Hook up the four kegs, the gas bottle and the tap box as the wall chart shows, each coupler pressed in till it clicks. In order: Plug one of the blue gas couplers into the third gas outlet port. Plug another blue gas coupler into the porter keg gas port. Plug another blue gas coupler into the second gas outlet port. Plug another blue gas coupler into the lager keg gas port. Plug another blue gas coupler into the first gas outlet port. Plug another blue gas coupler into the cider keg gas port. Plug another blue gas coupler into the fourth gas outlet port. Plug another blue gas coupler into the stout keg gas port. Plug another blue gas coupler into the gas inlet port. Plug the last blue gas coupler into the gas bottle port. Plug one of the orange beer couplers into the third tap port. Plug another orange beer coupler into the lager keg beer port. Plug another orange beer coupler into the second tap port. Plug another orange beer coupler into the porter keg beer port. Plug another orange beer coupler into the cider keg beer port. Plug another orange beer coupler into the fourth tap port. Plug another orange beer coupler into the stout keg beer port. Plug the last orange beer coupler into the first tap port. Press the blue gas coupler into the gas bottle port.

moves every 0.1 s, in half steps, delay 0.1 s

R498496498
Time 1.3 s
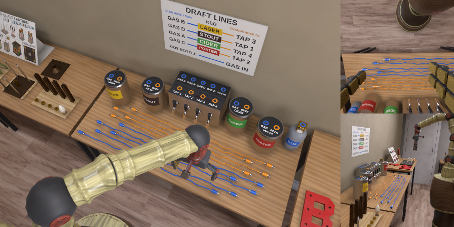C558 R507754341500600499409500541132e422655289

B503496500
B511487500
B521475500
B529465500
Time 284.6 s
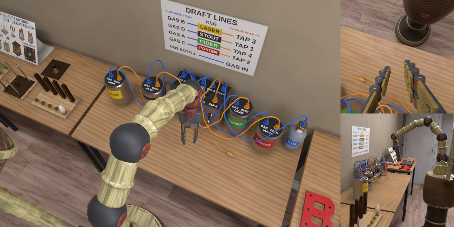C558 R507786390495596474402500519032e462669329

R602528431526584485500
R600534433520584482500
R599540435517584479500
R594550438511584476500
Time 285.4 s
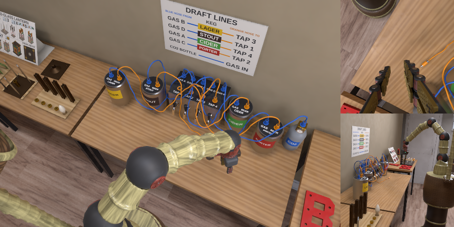C558 R550808362511599501496500600032e478674316

R570610486497582493500
R567612514499570496500
R562608545499552496500
R558590575499532496500
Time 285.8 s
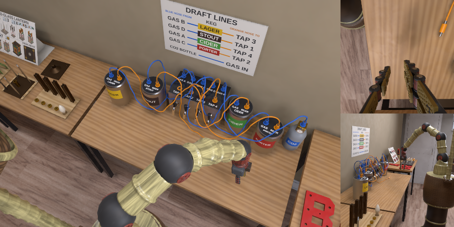C558 R564828360512599493545501589032e492686324

R555570599
R555546611
R552528613
R544514603502498498500
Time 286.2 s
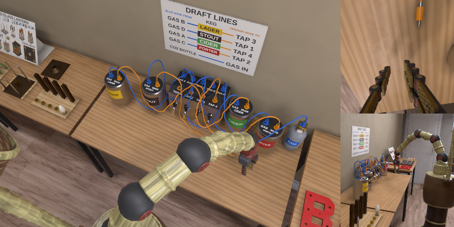C558 R577844378511599490558502581032e505706338

R532504584
R519500555
R505496526
hold
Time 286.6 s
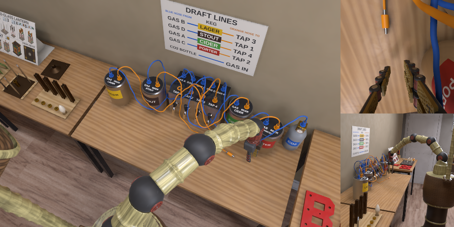C558 R585846395511599490558501581032e510718347

hold
hold
R498498502
hold
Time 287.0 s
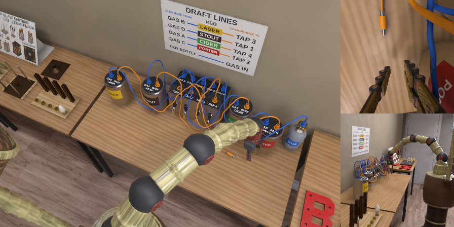C558 R585846396512599491557500582032e509718347

R495498503
hold
hold
R498496500
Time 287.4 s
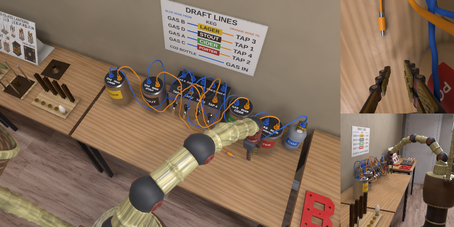C558 R585847396512599491557500582032e509718348

hold
hold
R479496504
R455496509
R432494515500498498500
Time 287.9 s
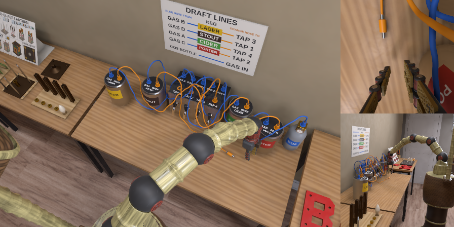C558 R583847397512599491557500582032e509718348

R421492519500496498500
R423496519500496500500
R440496516
R464498507
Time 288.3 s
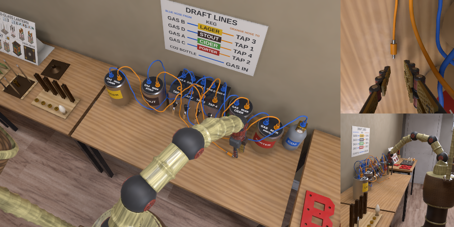C558 R568846401513599492555500583032e501711350

R485496501500500500500
hold
R498496500
hold
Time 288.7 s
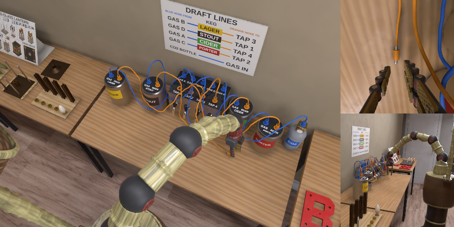C558 R565846402513599491555500583032e498710350

hold
hold
R496494497
hold
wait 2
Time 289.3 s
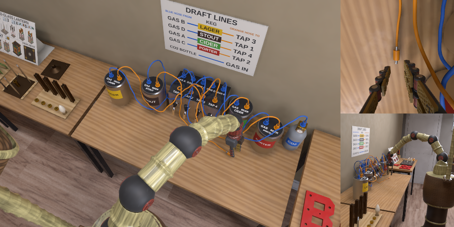C558 R565846402513599492555500583032e498710350

R487512505500504500500
R473526513500506500500
R468536518500506502500
R472534519500506500500
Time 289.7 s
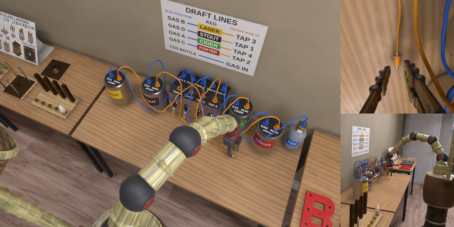C558 R561850403513599491558500582032e498712352

R479530514
R484524507
R489514502
R494506501
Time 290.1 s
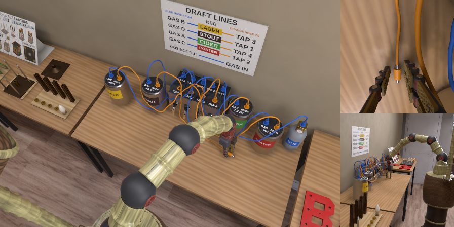C558 R558857406512599490560500580032e497716355

hold
hold
R498498500500500500468
hold
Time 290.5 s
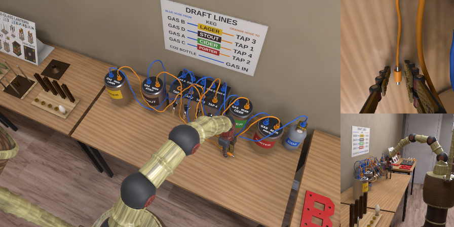C558 R557858406512599491559500580032e497717356

hold
hold
hold
hold
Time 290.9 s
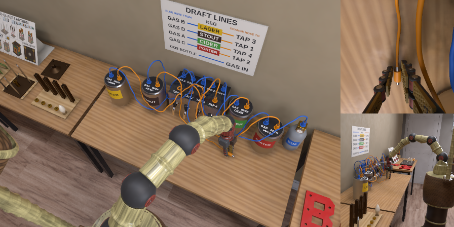C558 R557858406512599491560500580017e497717356

hold
hold
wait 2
R492468490
R487440475
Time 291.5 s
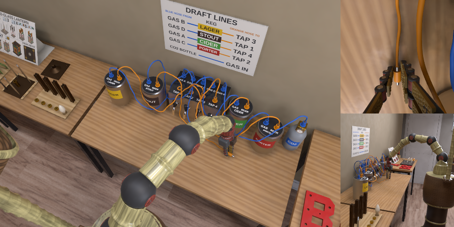C558 R557858406512599491559500580017e497717356

R472422447
R454426417e466428448
R442428402e458424436
R437430397499502504500e455426432
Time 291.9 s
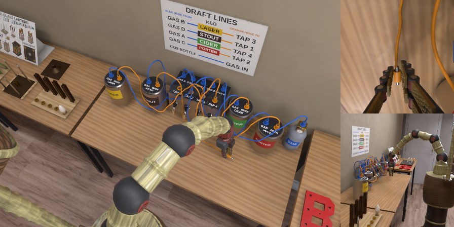C558 R552845396513599491559499581017e491703347

R435422407506506511500
R435412419512512521500
R439394441520518531500
R442382466529522537500
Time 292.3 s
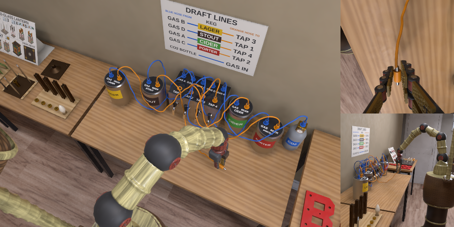C558 R539829377507600496563499578017e480685329

R446372493537524540500
R450370514541524541500
R454374536545526540500
R457380552547526538500
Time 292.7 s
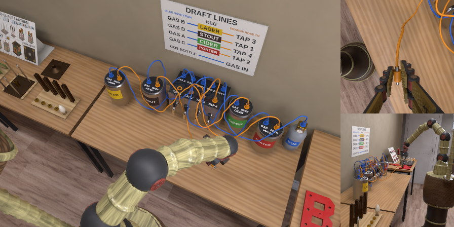C558 R527804373483596522575499566017e472672312

R457390571550526537500
R458396585552528533500
R457408599555528530500
R457418610554528525500
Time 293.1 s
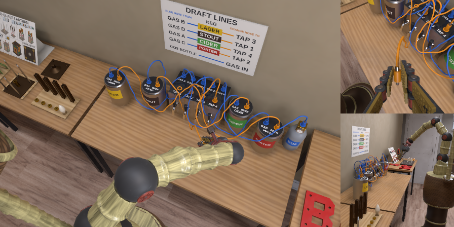C558 R517779390469573561588499547017e465668305

R460432618553526521500
R460442625551526519500
R461452629548526514500
R463460629543524511500
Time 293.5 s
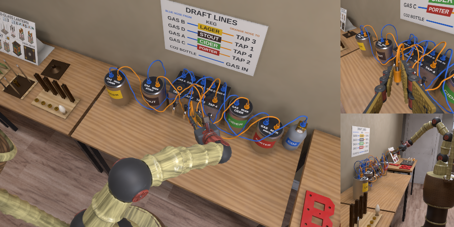C558 R509768412472546584595499532017e463670307

R465470630539522508500
R467480632534520505500
R469494632524518503500
R469506630516516503500
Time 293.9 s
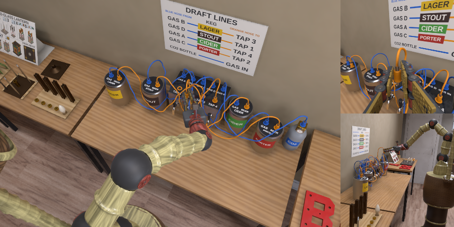C558 R502762440484521597599498517017e462676317

R473532623508510502500
R478558610
R486592581
R492612551
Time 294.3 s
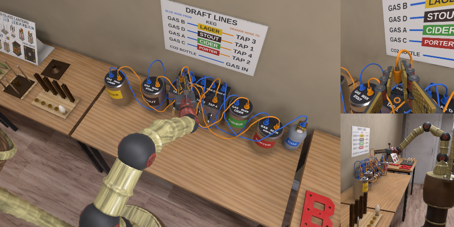C558 R497769466490515598599498510017e464686334

R497614526
R500602512
R497574514
R498546522
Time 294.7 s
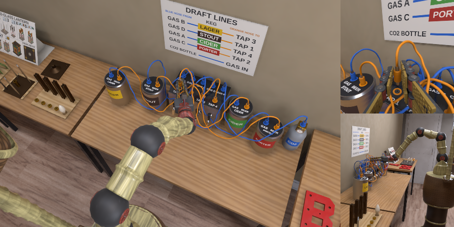C558 R496792474491514599600498510017e469701347

R498520532
R498506532
R498498520
Re499518506
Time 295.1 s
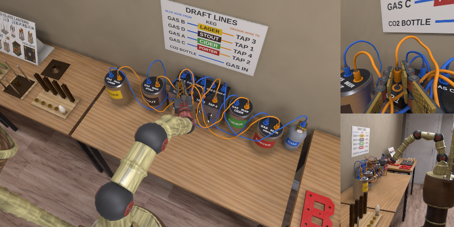C558 R495799480491514599600498510017e470708353

hold
hold
hold
hold
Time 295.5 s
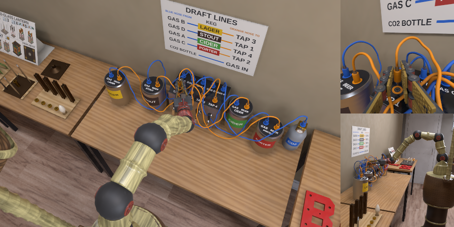C558 R495799481491514599600498509017e470708353

R503498496
R505498495
hold
hold
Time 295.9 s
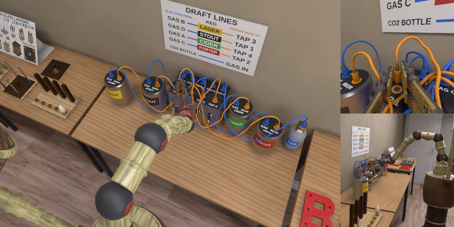C558 R495799481491514599600498509017e470709353

R500496498
hold
R498498498
R496500497502502500500
R496504497
R496508497502500500500
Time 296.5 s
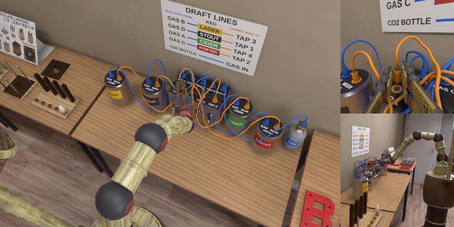C558 R495800481492514599600498508017e470709354

R498510498
R500510498
R500510498
R501514496
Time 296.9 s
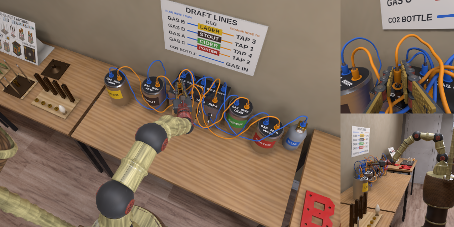C558 R495802481492513599600498509017e470711355

R499518494
R499524494498500502500
R500530492494500501500
R498534489
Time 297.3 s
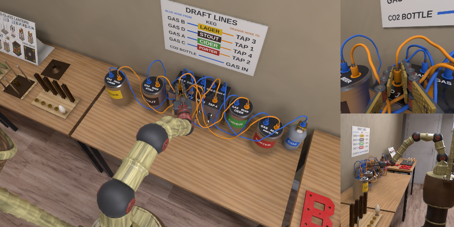C558 R495805481491512599600498509017e471714356

R498538489492502500500
R498534489
R498522491493500503500
R499510494496500501500
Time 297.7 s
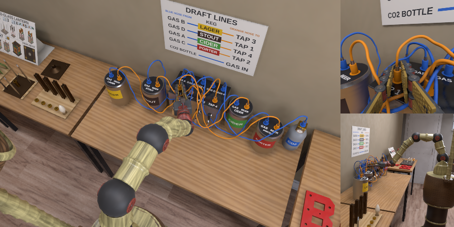C558 R495807481492513599600498508017e471715357

R499500496498500502500
hold
R499498496
R501498496500500500500
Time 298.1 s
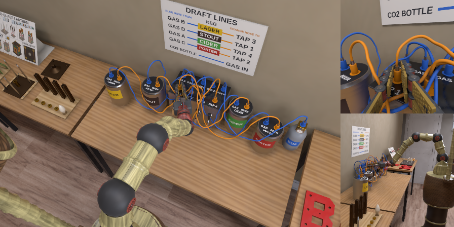C558 R495807481492513599600499509017e471714356

hold
R501498496500500500511
hold
hold
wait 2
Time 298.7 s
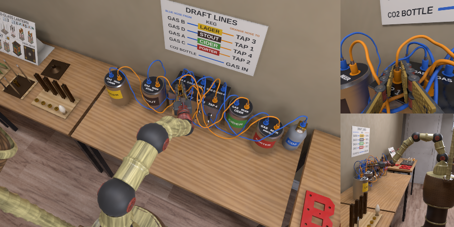C558 R495807481492513599600498509018e471714356

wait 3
R500498498
hold
hold
R502490468498500500520
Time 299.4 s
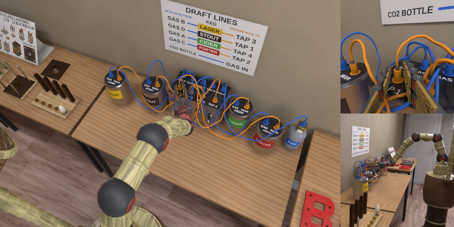C558 R494807481492514599600498509027e471714356

R507480438496500501500
R509462408490500500500
R507448393484500501500
R504434389480500500500
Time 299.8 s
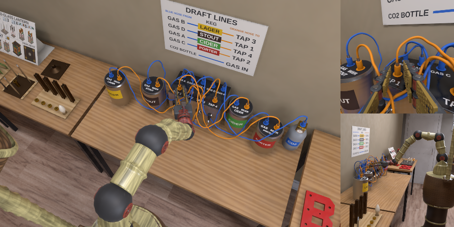C558 R495804470492518598600499508031e470706349

R498428387476500499500
R493416393476498499500
R488410398476498499500
R483408403478498500500
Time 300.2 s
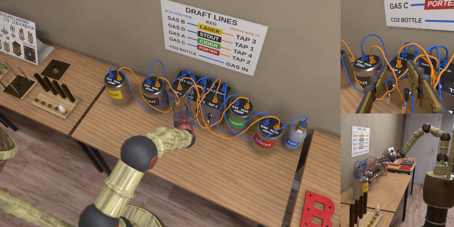C558 R495789447492533594600500508047e463685328

R478406408480498500500
R474408417484500501500
R470414428488500500500
R473430443
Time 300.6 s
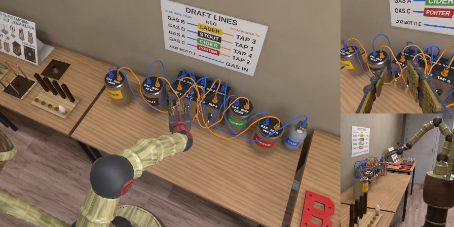C558 R490771427493546589600500508047e449667306

R479446461496498501500
R490470480
hold
R500496500500498500500
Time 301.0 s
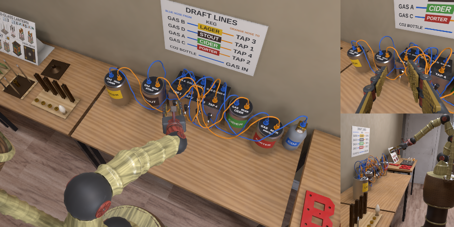C558 R486760418493549587600501508047e441662294

hold
R499494496
hold
R501494496
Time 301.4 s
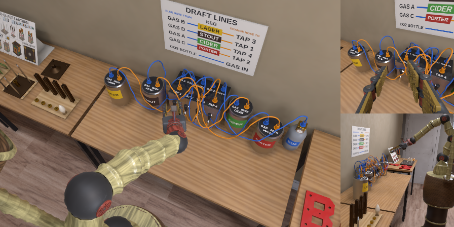C558 R486760419492549587600501509047e441662294

R501494496
R499494496
hold
hold
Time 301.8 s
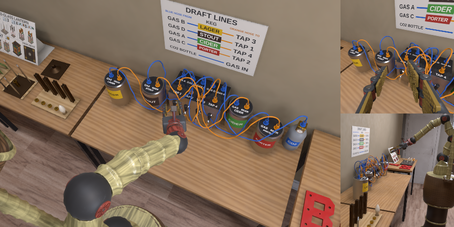C558 R486760418492549587600501509047e440662293

hold
R532498484500500500481
R567500471
R603502458
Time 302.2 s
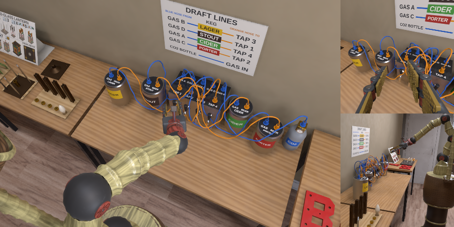C558 R489760416492549587600500509047e442662295

R621506449
R630508445
R632508443
R634508444500502498500
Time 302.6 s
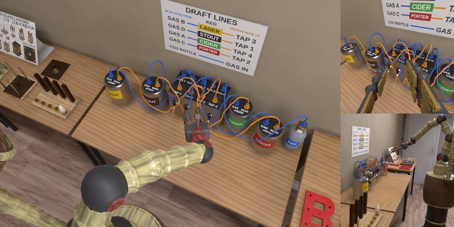C558 R514761407491549587600501509035e455663300

R634508444500504498500
R634510446502504498500
R631510447502504498500
R631512449502506498500
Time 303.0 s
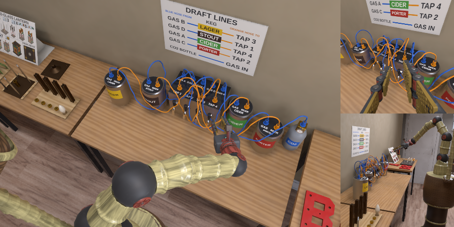C558 R543764395492548587600501508028e474668302

R631512449504508499500
R630516451504508499500
R632518452504508499500
R632520455506510499500
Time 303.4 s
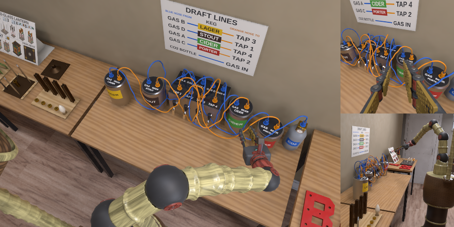C558 R567767386495546589600501505028e488675302

R631524457511514498500
R630530463513516498500
R629536469515520497500
R628548483517526495500
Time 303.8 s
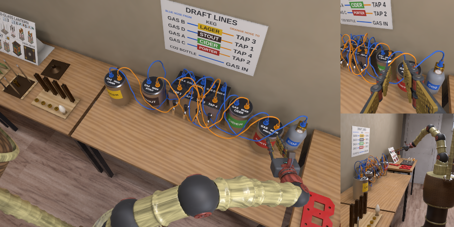C558 R596773377502541591600501498028e508688299

R620562500524534495500
R606574530528540491500
R590580557527540489500
R577574585520530492500
